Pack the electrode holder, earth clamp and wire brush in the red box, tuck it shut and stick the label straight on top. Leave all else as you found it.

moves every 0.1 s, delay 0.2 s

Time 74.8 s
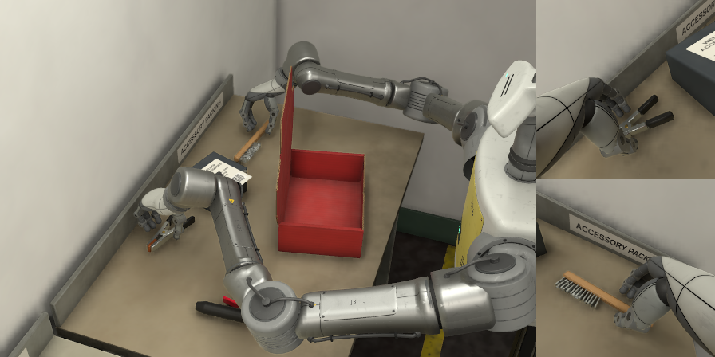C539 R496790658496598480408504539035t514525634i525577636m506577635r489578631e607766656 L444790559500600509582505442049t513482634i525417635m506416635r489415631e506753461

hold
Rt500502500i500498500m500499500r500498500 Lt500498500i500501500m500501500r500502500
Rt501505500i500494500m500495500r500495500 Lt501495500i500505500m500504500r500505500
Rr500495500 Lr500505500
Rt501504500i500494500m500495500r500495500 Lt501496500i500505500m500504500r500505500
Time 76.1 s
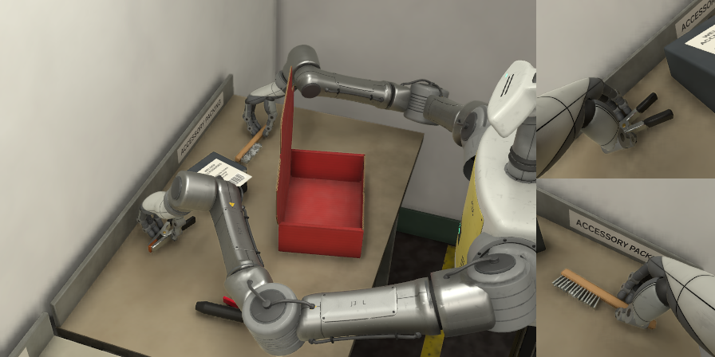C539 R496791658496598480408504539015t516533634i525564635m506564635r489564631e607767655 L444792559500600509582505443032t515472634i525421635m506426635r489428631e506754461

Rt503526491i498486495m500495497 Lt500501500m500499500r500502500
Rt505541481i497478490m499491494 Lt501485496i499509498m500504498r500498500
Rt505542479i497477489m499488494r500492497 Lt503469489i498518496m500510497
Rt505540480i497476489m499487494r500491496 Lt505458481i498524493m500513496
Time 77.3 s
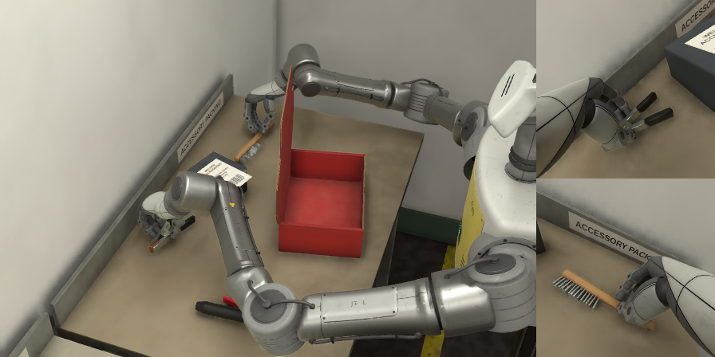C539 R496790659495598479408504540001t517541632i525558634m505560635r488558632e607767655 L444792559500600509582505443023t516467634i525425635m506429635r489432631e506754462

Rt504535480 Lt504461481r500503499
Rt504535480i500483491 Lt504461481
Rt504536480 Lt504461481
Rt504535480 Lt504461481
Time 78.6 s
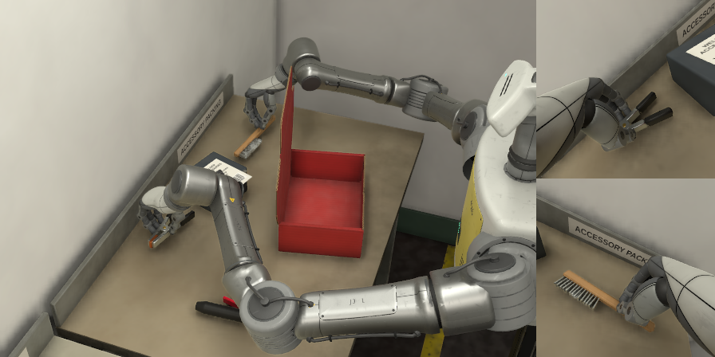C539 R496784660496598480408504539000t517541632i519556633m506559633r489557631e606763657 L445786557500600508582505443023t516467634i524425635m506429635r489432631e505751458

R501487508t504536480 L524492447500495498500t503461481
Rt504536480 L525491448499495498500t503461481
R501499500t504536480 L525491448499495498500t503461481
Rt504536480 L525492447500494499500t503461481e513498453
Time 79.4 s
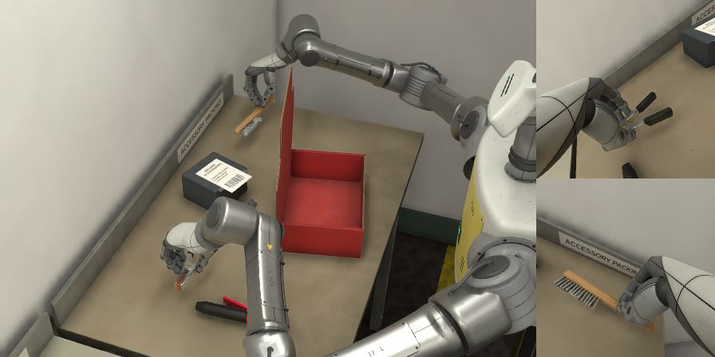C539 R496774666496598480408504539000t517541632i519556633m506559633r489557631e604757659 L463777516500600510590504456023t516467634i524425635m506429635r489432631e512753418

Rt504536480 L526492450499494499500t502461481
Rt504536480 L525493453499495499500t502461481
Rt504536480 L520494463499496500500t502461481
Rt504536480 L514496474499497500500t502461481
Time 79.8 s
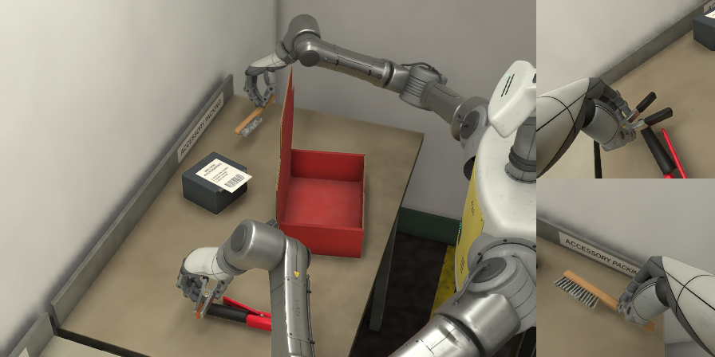C539 R496774666496598480408504539000t517541632i519556633m506559633r489557631e604757659 L472775498499600509593504463023t516467634i524425635m506429635r489432631e522751399

Rt504536480 L507498486t502461481
Rt504536480 Lt502461481
Rt504536480 Lt502461481
Rt504536480 Lt502461481
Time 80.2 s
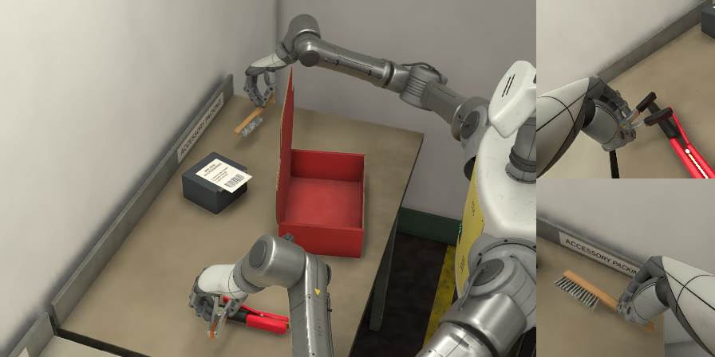C539 R496774666496598480408504539000t517541632i519556633m506559633r489557631e604757659 L479773484498600508595504468023t516467634i524425635m506429635r489432631e529749389

Rt504536480 Lt502461481
R501495499t504536480e496499499 L501495499t502461481e499494500
R501490499t504536480e496493499 L501490499t502461481e499489500
R501483499t504536480e497485499 L501483499t502461481e499484501
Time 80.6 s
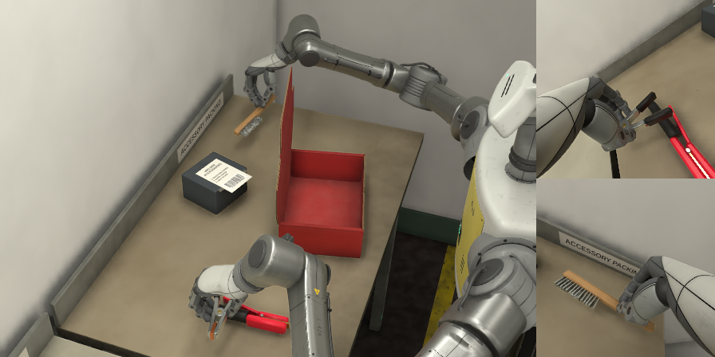C539 R496774666496598480408504539000t517541632i519556633m506559633r489557631e604757659 L479773484499600508595504468023t516467634i524425635m506429635r489432631e529748389

R501477499t504536480e497479499 L501478499t501461481e499480501
R501472499t504536480e496476500 L501473499t501461481e499476501
R501471499t504536480e496476500 L501472499t501461481e498476501
R501474499t504536480e496478500 L501475499t501461481e498478501
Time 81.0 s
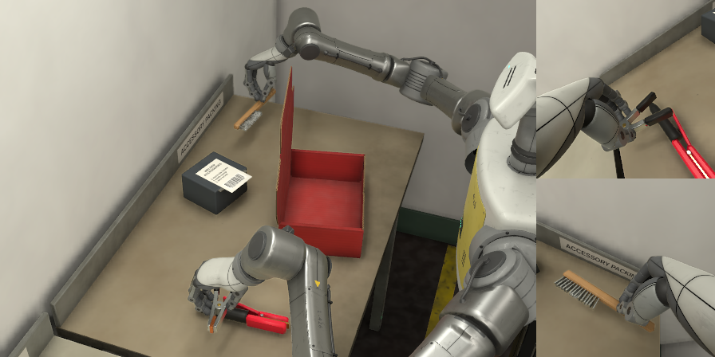C539 R496768666496598480408504539000t517541632i519556633m506559633r489557631e604751658 L479767484499600508595504468023t516467634i524425635m506429635r489432631e529742389

R501479499t504536480e497481499 L501479499t501461481e499481501
R501479499t504536480e497480499 L501479499t501461481e499481501
R501479499t504536480e498480499 L501479499t501461481e500481501
R501477498t504536480e497478499 L501477499t501461481e499479501
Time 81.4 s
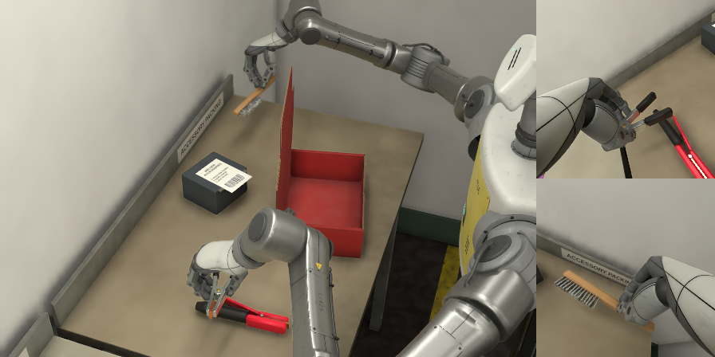C539 R496757666496598480408504539000t517541632i519556633m506559633r489557631e603742659 L479756484499600508595504468023t516467634i524425635m506429635r489432631e528732389

R501476498t504536480e497478499 L501477499t501461481e499478501
R501476499t504536480e497478499 L501477499t501461481e499478501
R501477499t504536480e497478499 L501477499t501461481e499478501
R501477499t504536480e497478499 L501477499t500461481e499478501
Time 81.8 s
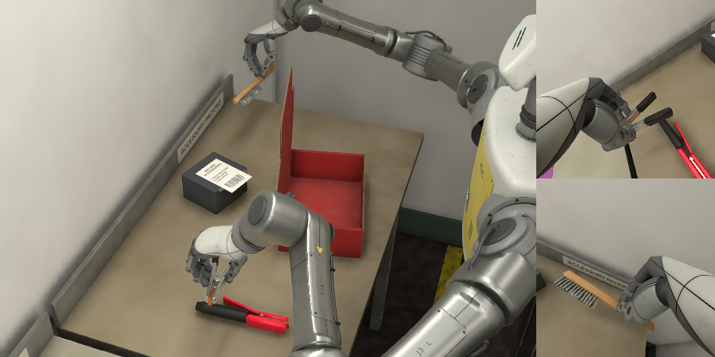C539 R496748666496598480408504539000t517541632i519556633m506559633r489557631e603733659 L479747484499600508595504468023t516467634i524425635m506429635r489432631e528723389

R501477499t504536480e497478499 L501477499t500461481e499479501
R501476499t504536480e497478499 L501477499t500461481e499478501
R502477499t504536480e498478499 L501478499t500461481e500479501
R502482499t504536480e498481499 L501483499t500461481e501482501
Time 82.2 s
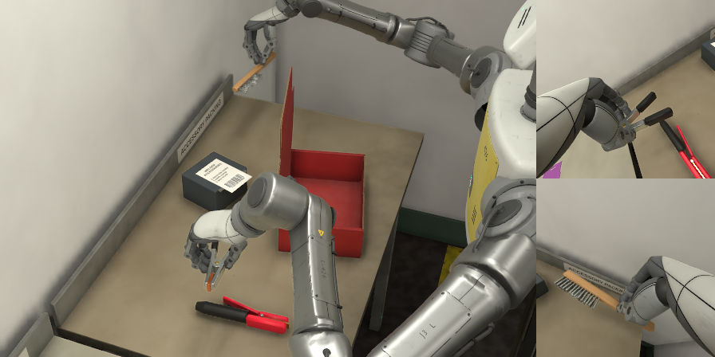C539 R496739666496598480408504539000t517541632i519556633m506559633r489557631e603724659 L479738484499600508595503468023t516467634i524425635m506429635r489432631e528714389

R501489499t504536480e498488499 L501489499t500461481e500489501
Rt504536480 Lt500461481
Rt504536480 L501499499t500461481
Rt504536480 Lt500461481m500516493
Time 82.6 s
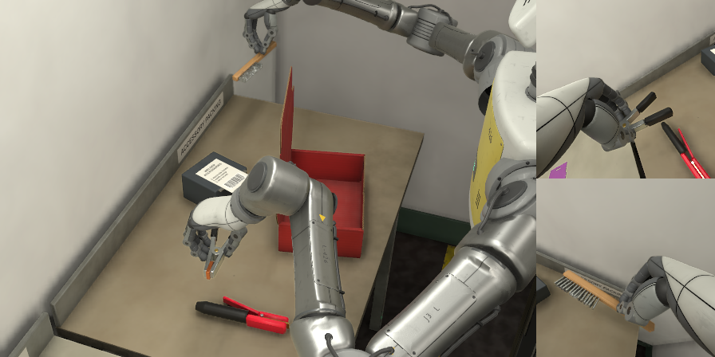C539 R496732666496598480408504539000t517541632i519556633m506559633r489557631e604716658 L479731484499600508595504468023t516467634i524425635m506429635r489432631e529706389

Rt504536480 Lt500461481
Rt504536480 Lt500461481
Rt504536480 Lt500461481 B499499500
Rt504536480 Lt499461481 B494494501
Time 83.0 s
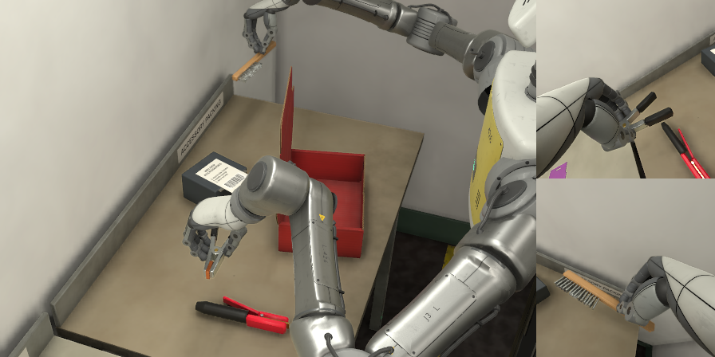C539 R496732666496598480408504539000t517541632i519556633m506559633r489557631e604716658 L479732484499600508595503468023t516467634i524425635m507429635r489432631e529706389

Rt504536480 Lt499461481 B486487502
Rt504536480 Lt499461481 B478478504
Rt504536480 Lt499461481 B471471505
Rt504536480 Lt499461481 B464464507
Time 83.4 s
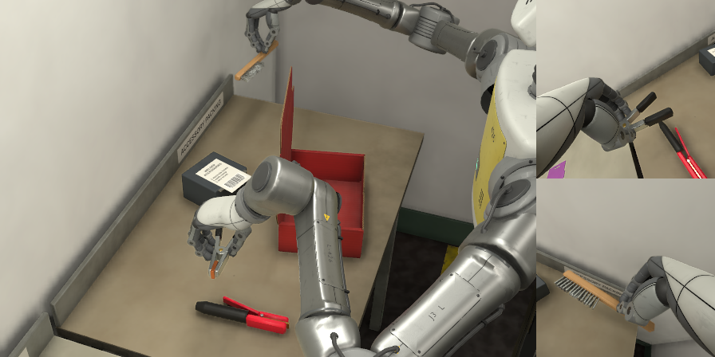C539 R499732667496598480408504539000t517541632i519556633m506559633r489557631e606716660 L483732485499600508595503468023t516467634i524425635m507429635r489432631e532706390

Rt504536480 Lt499461481 B458459507
Rt504536480 Lt499461481 B454454508
Rt504536480 Lt499461481 B452452508
Rt504536480 Lt499461481 B451451509
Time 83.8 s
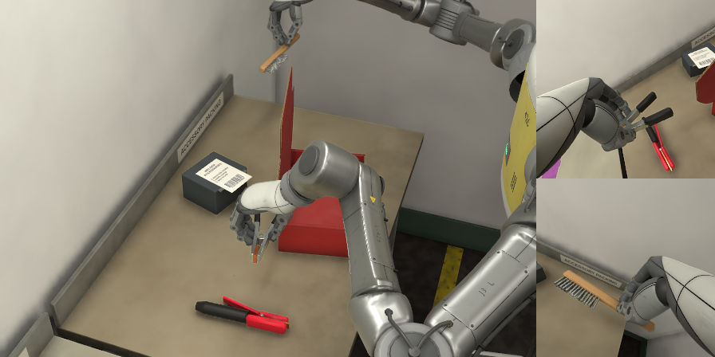C539 R515732678496598480407504537000t517541632i519556633m506559633r489557631e620716671 L502731495499600508595503470023t516467634i524425635m507429635r489432631e551706400

Rt504536480 Lt499461481i498523492 B452452508
Rt504536480 Lt499461481 B453453508
Rt504536480 Lt499461481 B456456508
Rt504536480 Lt499461481 B461461507
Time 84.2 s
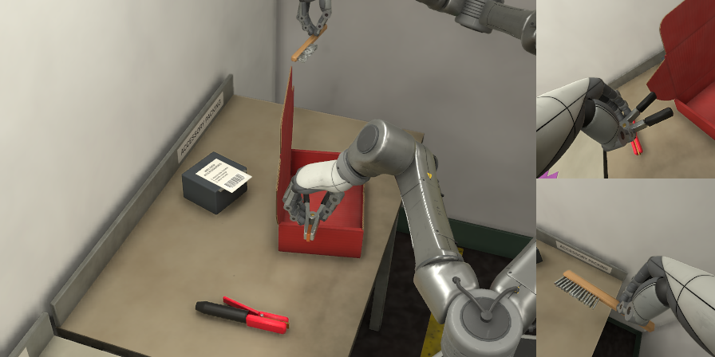C539 R534732692497598480406504535000t517541632i519556633m506559633r489557631e639716687 L526731509498600508596504473023t516467634i524425635m507429635r489432631e577706414

Rt504536480 Lt499461481 B467467506
Rt504536480 Lt499461481i499523493 B473474504
Rt504536480 Lt498461481 B481481503
Rt504536480 Lt498461481 B489489502
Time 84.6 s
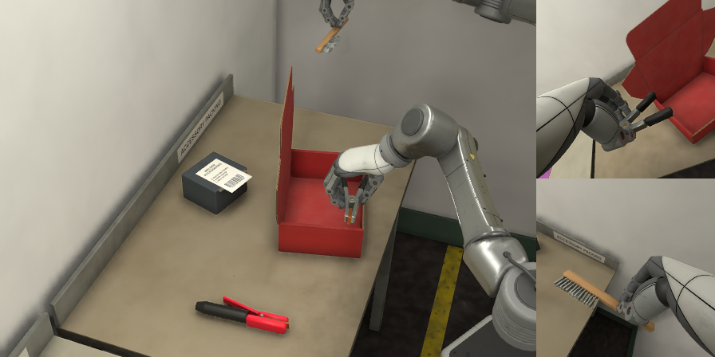C539 R549732703497598479406504533000t517541632i519556633m506559633r489557631e655716701 L544731520498600507597504475023t516467634i524425635m507429635r489432631e598706427

Rt504536480 Lt498461481i497522493
Rt504536480 Lt498461481r500504499
Rt504536480 Lt499461481
Rt504536480 Lt498461481
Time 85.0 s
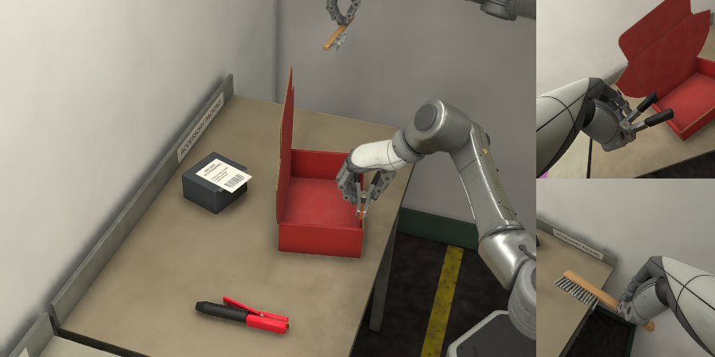C539 R552732705497598479406504533000t517541632i519556633m506559633r489557631e660716705 L548731522498600508597504475023t516467634i526425635m507429635r489432631e605706431

Rt504536480 Lt498461481
Rt504536480 Lt498461481
Rt504536480 Lt498461481
Rt504536480 Lt498461482
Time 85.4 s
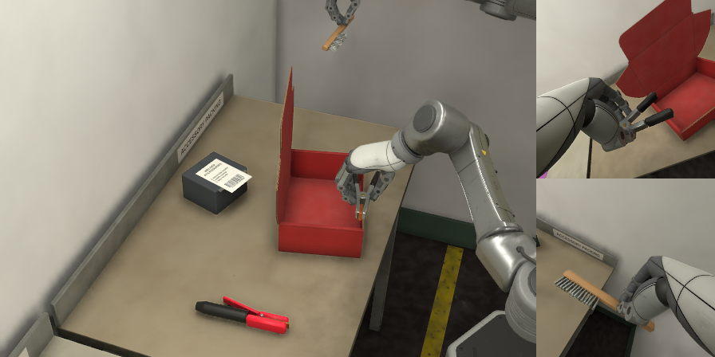C539 R552732705497598480406504533000t517541632i519556633m506559633r489557631e660716705 L548731522498600508597504475023t516467633i526425635m507429635r489432631e604706431

Rt504536480 Lt498461482
Rt504536480 Lt498461482
Rt504536480 L501499500t498461481r500503499
Rt504536480 L499503506t498461481
Rt504536480 L495508515500499501500t498461481
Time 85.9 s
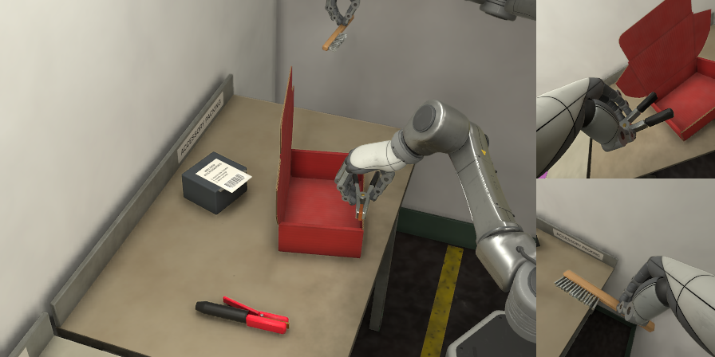C539 R552732705497598480406504533000t517541632i519556633m506559633r489557631e660716705 L548731522498600508597504475023t516467634i526425635m507429635r489432631e605706431

Rt504536480 L491514528501498502500t498461482
Rt504536480 L488520539501498503500t498461482
Rt504536480 L488524546501498504500t498461482
Rt504536480 L488525548501497505500t498461482
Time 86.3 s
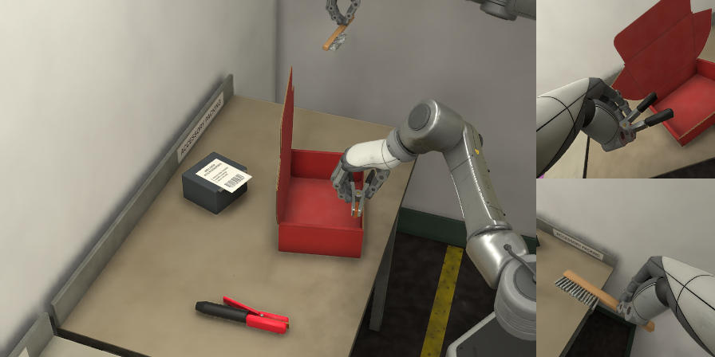C539 R552732705497598480406504533000t517541632i519556633m506559633r489557631e660716705 L546735528497600508597505476023t516467634i526425635m507429635r489432631e600711437

Rt504536480 L489525549502496506500t498461482
Rt504536480 L489526550502496507500t498461482e485525548
Rt504536480 L490526550501497507500t498461482
Rt504536480 L490525550501497507500t498461482r501504499
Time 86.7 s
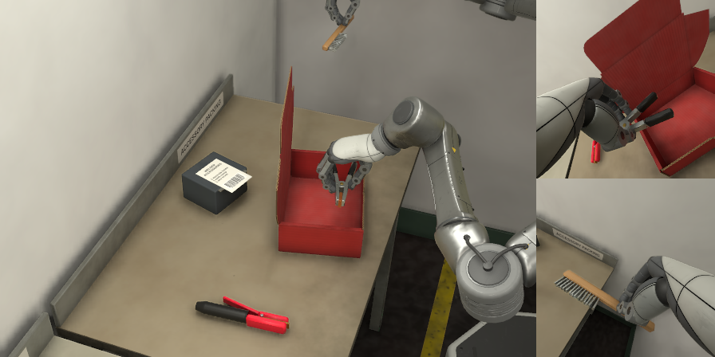C539 R552732705497598480406504533000t517541632i519556633m506559633r489557631e660716705 L540745548491599509598511481023t516467634i526425635m507429635r489432631e592723455

Rt504536480 L490525550502497507500t498461482
Rt504536480 L490526549502497508500t498461482e497519549
Rt504536480 L491530543501497507500t498461482r500503499e500517544
Rt504536480 L490535535501497506500t498461482e504517538
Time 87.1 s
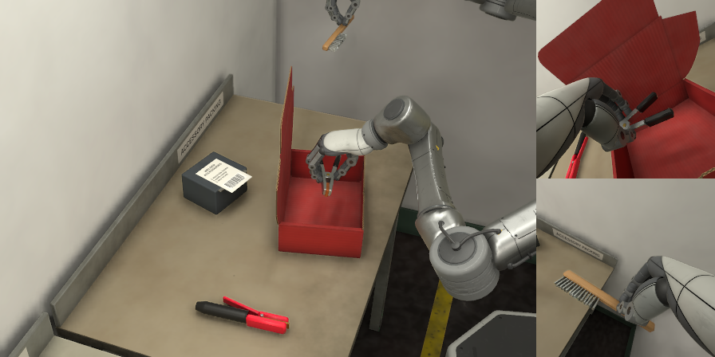C539 R552732705497598480406504533000t517541632i519556633m506559633r489557631e660716705 L535756570482598509597520485023t516467634i526425635m507429635r489432632e588732475

Rt504536480 L489543522t498461482e508518525
Rt504536480 L490548508t498461482e511518513
Rt504536480 L492544500t498461482e510516506
Rt504536480 L493534498t498461482r500504499e508512505
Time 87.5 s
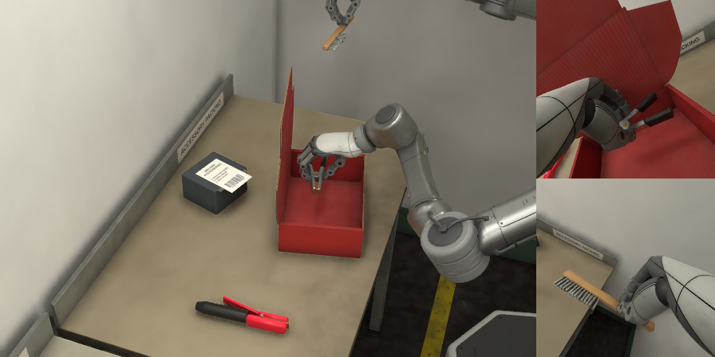C539 R552732705497598480406504533000t517541632i519556633m506559633r489557631e660716705 L531769584474596509596527489023t516467634i526425635m507429635r489432632e589738491

Rt504536480 L495526498t498461482e506509505
Rt504536480 L496520499t499468487i498518495m499513495r500503499e505507505
Rt504536480 L498512499t498487496i499507498m500505498r500501500e503504504
Rt504536480 Lt500501500i500499500m500499500r500499500e501502502
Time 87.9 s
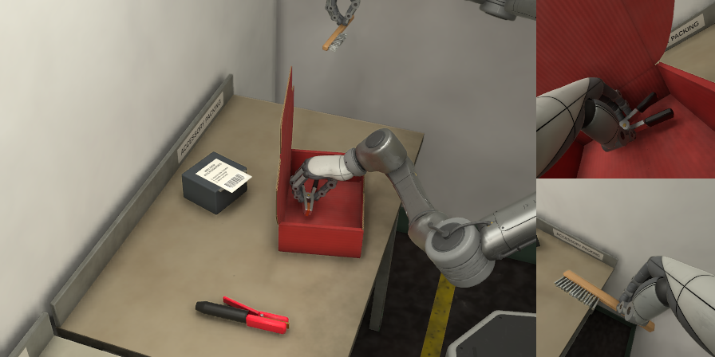C539 R552732705497598480406504533000t517541632i519556633m506559633r489557631e660716705 L527787586474596509596527489023t516467634i526425635m507429635r489432632e592744493

Rt504536480
Rt504536480 Li500499500m500499500r500499500
Rt504536480 Lt500500499i500499500r500499500
Rt504536480 L501499499t500502500i500498500m500498500r500497500
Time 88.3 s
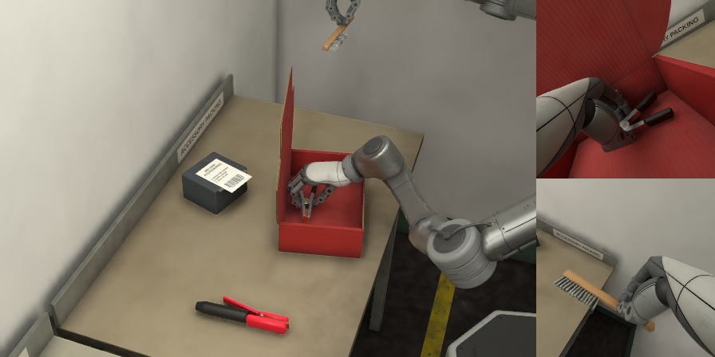C539 R552732705497598479406504533000t517541632i519556633m506559633r489557631e660716705 L526790586474596510596527489027t515470634i526423635m507428635r489431632e593745493

Rt504536480 Lt500503500i500496500m500496500r500496500
R501499498t504536480 Li500497500
R500501491t504536480 Lt499504500i500499500m500498500r500495500
R498503481500499501500t504536480 Li499502500
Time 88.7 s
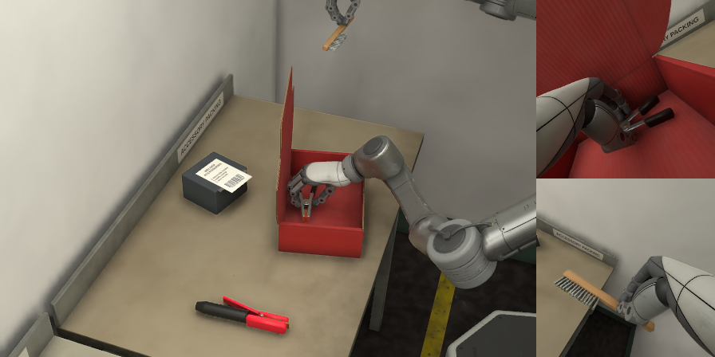C539 R552732705497598479406504533000t517541632i519556633m506559633r489557631e660716705 L526790586474596510596527489031t515471634i526421635m507426635r489428632e593745493

R495507467501498501500t504536480
R493510456501498502500t504536480 L501498499i500503500
R492512449501498502500t504536480 L503491499i500503500
R492512446501498502500t504536480 L505481498
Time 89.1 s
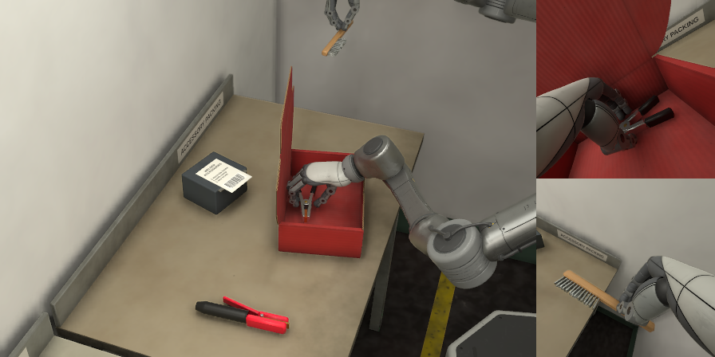C539 R551734700497598480405503532000t517541632i519556633m506559633r489557631e659718704 L526790586474596510596527489036t514475634i525421635m507424635r489423632e593745493

R492513445501498502500t504536480 L508467498e492489496
R493513444500497503500t504536480 L510457496500499500500e490485495
R493513444500497503500t504535480 L511458485502495499500m499500500e493488490
R493513444500498503500t504536480 L510466472503490498500e499495484
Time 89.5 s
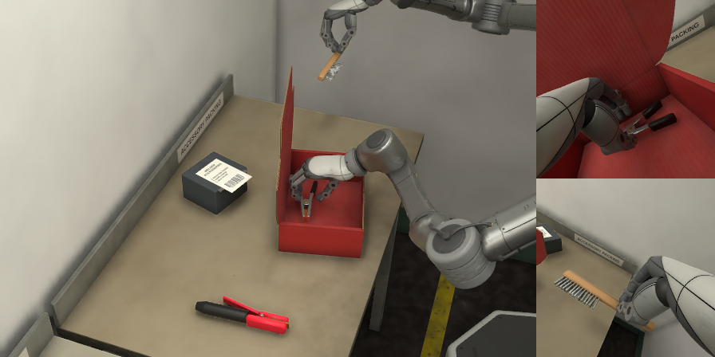C539 R547740677494598482404500529000t517541632i519556633m506559633r489557631e653726699 L527783585474596510596527489035t514475634i525424635m507424635r489423632e592743492

R493513444500498503500t504536480 L506478460505485496500r499500500e504502479
R493513444501498503500t504536480 L502486453505483495500t500502500i500497500m500498500r499498500e507504477
R493513445501498503500t504536480 L499491450505482495500t499506500i500494500m500494500r500494500e509505477
R493513445501498503500t504536480 L497492450505481496500t499509500i500491500m500491500r500491499e509504478
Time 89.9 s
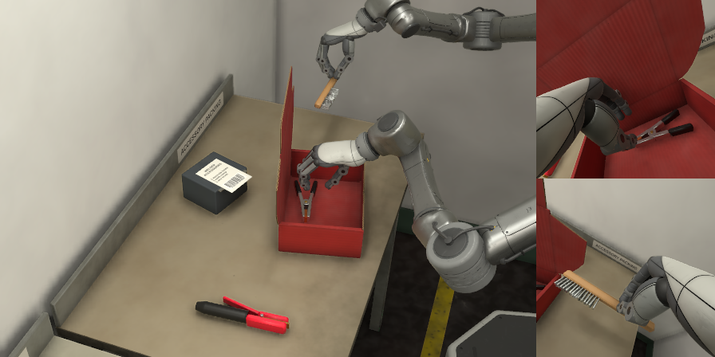C539 R543745657491598482404496526000t517541632i519556633m506559633r489557631e646735691 L531770578474596511597526499035t514475634i525424635m506424635r489423632e591741485

R494513445500498503500t504536480 L495493450505480496500t498509500i500491500m500491500r500491499e508504480
R494512444500498503500t504536480 L493493450505481496500e508503481
R494513444501498503500t504536480 L491496451505481496500r500497500e508502482
R494512444501498503500t504536480 L489497451505481497500e507501484
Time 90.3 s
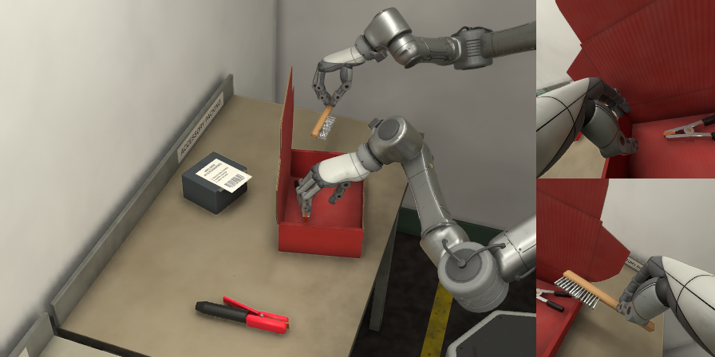C539 R539752632487598483403491523000t517541633i519556633m506559633r489557631e637742680 L530766556478597513594518529051t513483634i525415635m506415635r489415631e595742475

R495513445501498503500t504536480 L487499452505481497500e507501486
R495513445501499503500t504536480 L484501453506481497500e506501488
R495512447501499503500t504536480 L480503454506481497500e504499490
R495511450500499503500t504536480 L477504455506482497500
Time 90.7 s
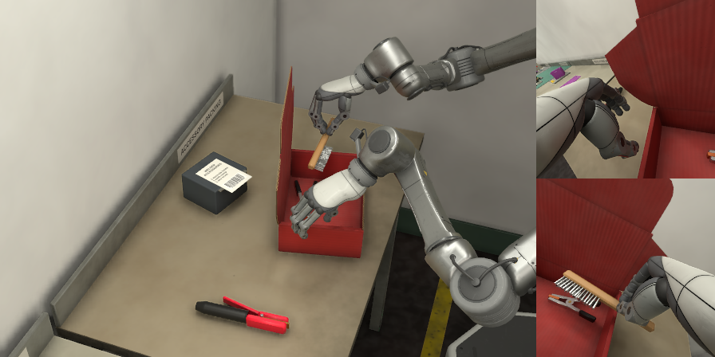C539 R536758609484597484403487520000t517541632i519556633m506559633r489557631e629749666 L525765536479597515583510554057t513486634i525413635m506413635r489412631e598743467

R497508461500499503500t504536480 L474505456505482497500
R499506473500499502500t504536480 L473508458504481497500
R500503486t504536480 L472510462504481498500e492494505
Rt504536480 L471513465503481498500
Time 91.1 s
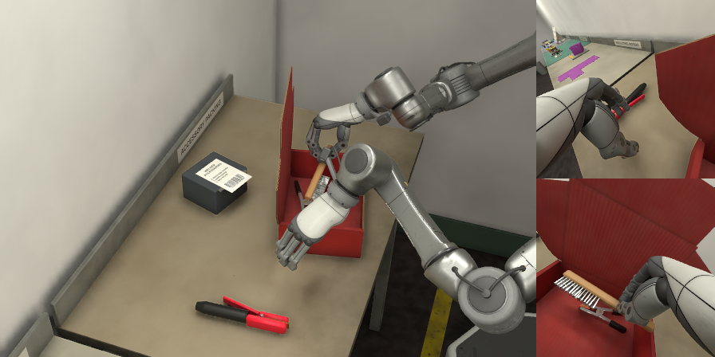C539 R534762590481597485403484519000t517541633i519556633m506559633r489557631e623753652 L516766519480596518569501572057t513486634i525413635m506413635r489412631e600743464

R501499500t504536480 L472516468501481499500
Rt504536480 L474518473500482500500
Rt504536480 L479516480499486500500
Rt504536480 L485511488498490500500
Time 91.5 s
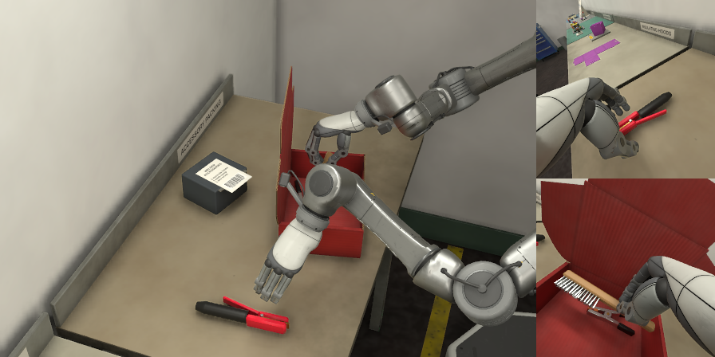C539 R533764585480597485403483519000t517541633i519556633m506559633r489557631e622754649 L504772503479596518547493588057t513486634i525413635m506413635r489412631e597741467

Rt504536480 L493506494
Rt504536480 L498501499499498501500
Rt504536480
Rt504536480
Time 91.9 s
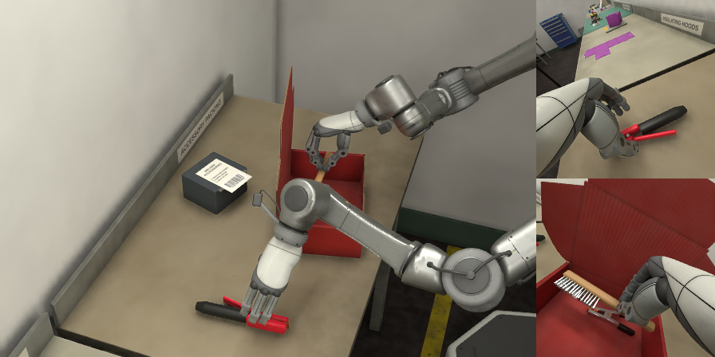C539 R533763585480597485403483519000t517541633i519556633m506559633r489557631e622754649 L496778495477596513529494595057t513486634i525413635m506413635r489412631e594740472

Rt504536480
Rt504536480
R501499501t504536480 L502499501
R501500502t504536480 L502499502
Rt504536480
